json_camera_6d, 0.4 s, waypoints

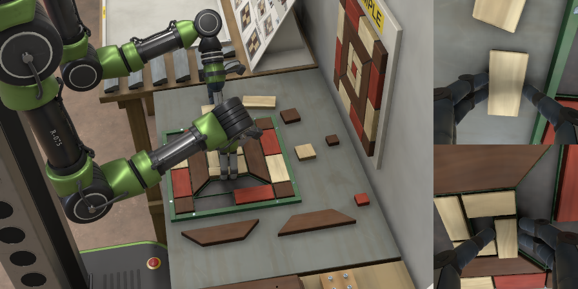R 23 59 1497, 0 73 69, 14 68 -72, 31, tips 0 -23 146, 12 25 147, -12 24 146. L 3 -103 1678, 8 72 69, 13 68 -72, 42, tips 0 30 146, 12 -29 147, -12 -29 147. Base. Camera 1107, -8 -72 -69
{"right": {"position": [0.023, 0.059, 1.497], "rotation": [0.990, -0.097, 0.103, 0.142, 0.680, -0.719], "gripper": 0.031, "thumb": [0.000, -0.023, 0.146], "index": [0.012, 0.025, 0.147], "middle": [-0.012, 0.024, 0.146]}, "left": {"position": [0.003, -0.103, 1.678], "rotation": [0.988, -0.147, 0.043, 0.132, 0.678, -0.723], "gripper": 0.042, "thumb": [0.000, 0.030, 0.146], "index": [0.012, -0.029, 0.147], "middle": [-0.012, -0.029, 0.147]}, "base": [0.000, 0.000, 0.000]}

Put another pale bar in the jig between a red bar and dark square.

{"right": {"position": [0.023, 0.058, 1.497], "rotation": [0.990, -0.098, 0.103, 0.142, 0.681, -0.719], "gripper": 0.056, "thumb": [0.000, -0.037, 0.146], "index": [0.012, 0.036, 0.147], "middle": [-0.012, 0.036, 0.146]}, "left": {"position": [0.003, -0.103, 1.678], "rotation": [0.988, -0.147, 0.043, 0.132, 0.678, -0.723], "gripper": 0.026, "thumb": [0.000, 0.019, 0.143], "index": [0.012, -0.022, 0.145], "middle": [-0.012, -0.023, 0.145]}, "base": [0.000, 0.000, 0.000]}
